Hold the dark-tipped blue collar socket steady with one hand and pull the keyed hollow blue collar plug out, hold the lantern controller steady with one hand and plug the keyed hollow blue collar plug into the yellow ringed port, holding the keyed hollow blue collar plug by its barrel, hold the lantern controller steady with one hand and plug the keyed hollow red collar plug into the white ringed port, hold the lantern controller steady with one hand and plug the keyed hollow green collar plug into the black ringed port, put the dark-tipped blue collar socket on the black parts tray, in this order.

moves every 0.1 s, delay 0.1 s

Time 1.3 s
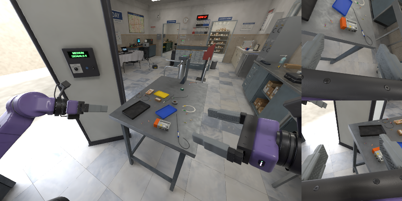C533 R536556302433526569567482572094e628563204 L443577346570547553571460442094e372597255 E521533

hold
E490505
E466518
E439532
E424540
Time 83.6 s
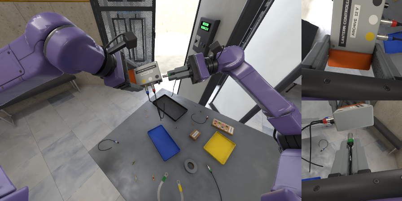C544 R517555336403524497483442580009e617581280 L488555331547567558522555419072e388550280 E500544

R505512498501518511500 L503517495475471488500e514496512
R503511498501519508500 L504518494473468487500
R504509501501518503500 L505518494472467486500
R504507504502516497500 L505517495472466486500
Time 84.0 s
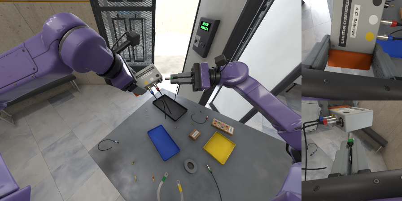C544 R520558336402513514504440580009e624585270 L489560330539575552550530419072e392549283 E500544

R504505508502512491500 L506517496471466486500
R504504512503509486500 L507516497471466486500
R503504517503503482500 L507516498471467486500
R501504521503497480500 L507515499472467486500
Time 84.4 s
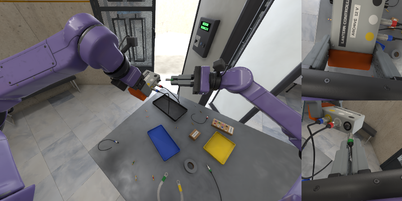C544 R521560338406519529511438578009e626582266 L491565329534585540579497439072e397549287 E500544

R497505522503492481500 L507513500475470487500
R492507520502489483500 L506510500478474489500
R487509514502491488500 L504507500484482492500
R482511507501493492500 L503504499490489495500
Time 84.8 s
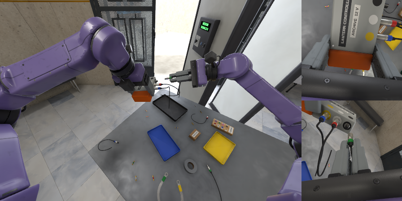C544 R521562345410536524494435576009e621578275 L493570329535590526592471473072e400551290 E500544

R483510501
R486508499
R491504498
L500499500500499500500
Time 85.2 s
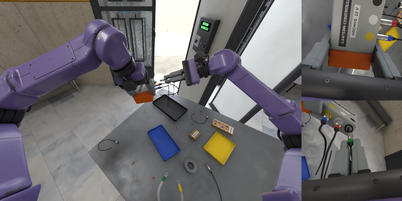C544 R516565346411542519485435575009e617577281 L494571329537590522593466485072e401552291 E500544

R498501499 L500499500
hold
hold
hold
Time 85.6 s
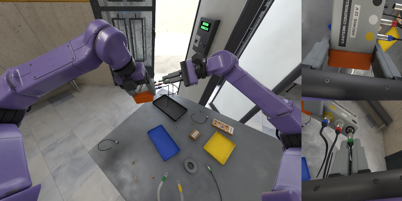C544 R514566346411543519485435575009e616577281 L494571329537591521593466486072e401552291 E500544

hold
hold
hold
hold
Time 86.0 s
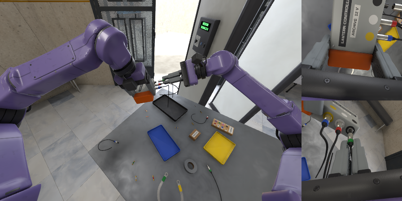C544 R514566346411543519485435575009e616577281 L494571329536591522593466486072e401552291 E500544

hold
hold
hold
hold
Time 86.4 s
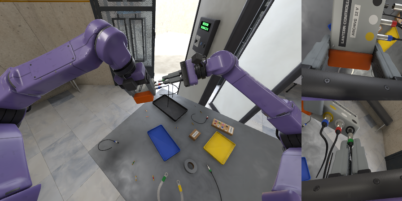C544 R514566346411542519485435575009e616577281 L494571329536591522593466486072e401552291 E500544

R500500500500500500490
R499500500501501499500
R498500499501502498500
R496500499501502497500
R496501499501502498500
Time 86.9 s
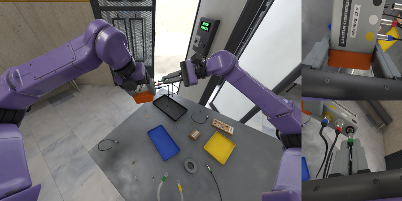C544 R514566346412543520485435574009e616577281 L494571329536591522593466486072e401552291 E500544

R495501500
R495502500
R495502500 L501499499501501499500
R495502499 L502498499501502499500
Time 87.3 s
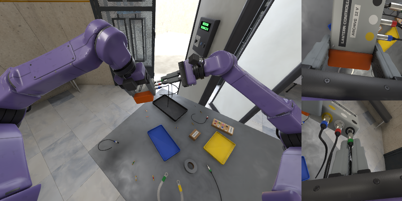C544 R513566346413545522485435574009e616576281 L494571329536591522593466486072e401552291 E500544

R494502499 L503498499501503499500
R493503499 L503497498501504499500
R492503499 L504497498502505498500
R491504499 L505497498
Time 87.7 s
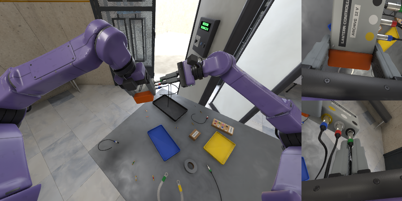C544 R512567346413544522485435574009e616576282 L494571329537591521593466486072e401552292 E500544

R490504500499499500500 L505497498503506498500
R490505500 L505497498503507498500
hold
R492504499 L505497497
